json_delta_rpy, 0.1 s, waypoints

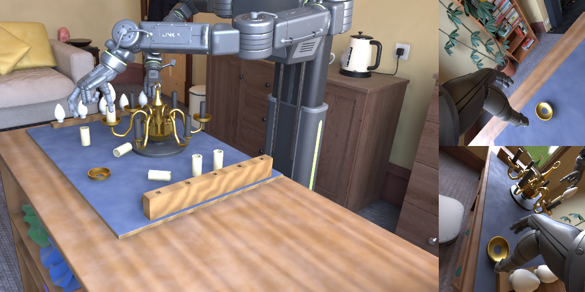R 258 -386 64, 0 1 -100, 59 80 1, 73, tips 13 -4 105, 20 82 106, 5 82 106, -8 33 55, -18 32 50. L 674 -59 199, 0 1 -100, -96 28 0, 73, tips 12 3 104, 20 -82 105, 5 -82 105, -8 -34 56, -18 -33 49. Base. Camera 1094 820 521, -64 -65 -40, -73 69 4

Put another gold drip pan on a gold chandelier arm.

{"right": {"position": {"x": -0.6, "y": -0.5, "z": -3.1}, "rotation": {"roll": -0.2, "pitch": 0.1, "yaw": 0.2}, "thumb": {"thumb_x": 0.1, "thumb_y": -0.2, "thumb_z": 0.0}, "index": {"index_x": -0.1, "index_y": 0.0, "index_z": 0.0}, "middle": {"middle_x": 0.0, "middle_y": 0.2, "middle_z": 0.0}, "ring": {"ring_x": 0.0, "ring_y": 0.0, "ring_z": 0.2}, "little": {"little_x": 0.6, "little_y": 0.0, "little_z": -0.5}}, "left": {"position": {"x": 0.0, "y": 0.1, "z": 0.0}, "thumb": {"thumb_x": 0.1, "thumb_y": 0.0, "thumb_z": 0.0}, "index": {"index_x": 0.0, "index_y": -0.1, "index_z": 0.0}, "middle": {"middle_x": 0.0, "middle_y": 0.3, "middle_z": 0.0}, "ring": {"ring_x": 0.0, "ring_y": 0.0, "ring_z": 0.1}, "little": {"little_x": -0.1, "little_y": 0.1, "little_z": -1.3}}, "base": {"forward": -0.1, "left": 0.0, "turn_left": 0.0}}
